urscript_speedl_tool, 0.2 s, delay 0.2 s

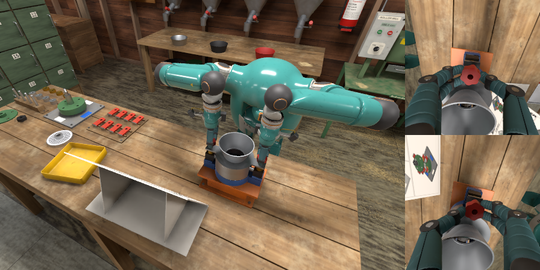R 29 528 574, -1 100 1, 16 -1 99, 24, tips 0 -19 144, 12 23 146, -12 22 146. L 198 529 491, -1 100 0, -37 0 -93, 24, tips 0 19 144, 12 -23 146, -12 -22 146. Base. Camera 726, 0 66 76, 100 1 0

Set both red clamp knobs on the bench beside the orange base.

speedl(in_tool([0.001, -0.002, -0.002, -0.02, -0.03, -0.08]), a=5) # right
rq_move(235) # right
set_thumb([0.000, 0.000, 0.000]) # right
set_index([0.000, 0.000, 0.000]) # right
set_middle([0.000, 0.000, 0.000]) # right
speedl(in_tool([0.003, -0.001, 0.001, 0.02, 0.03, -0.07]), a=5) # left
rq_move(236) # left
set_thumb([0.000, 0.000, 0.000]) # left
set_index([0.000, 0.000, 0.000]) # left
set_middle([0.000, 0.000, 0.000]) # left
set_base([0.000, 0.000, 0.00])
